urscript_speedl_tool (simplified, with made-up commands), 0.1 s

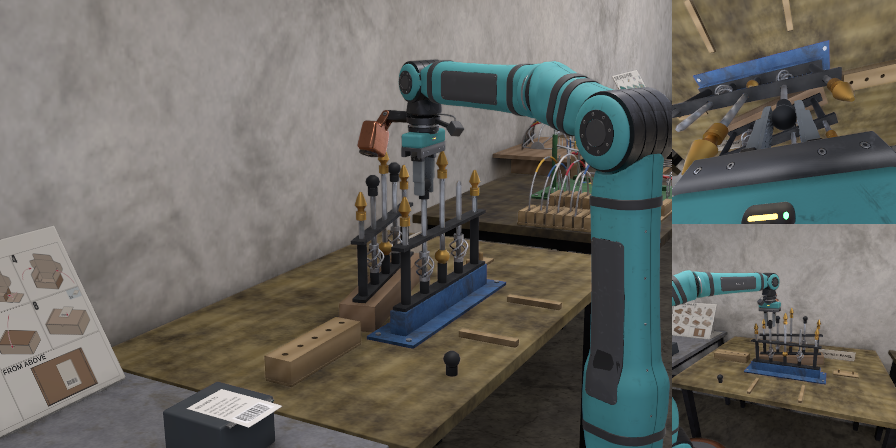R 174 353 1779, 0 100 1, -55 1 -84, 30. Base. Camera 1410, -1 23 97, 100 3 0

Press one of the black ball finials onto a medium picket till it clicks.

speedl(in_tool([-0.007, 0.005, 0.015, 0.00, 0.00, 0.00]), a=5)
rq_move(148)
set_base([0.000, 0.000, 0.00])
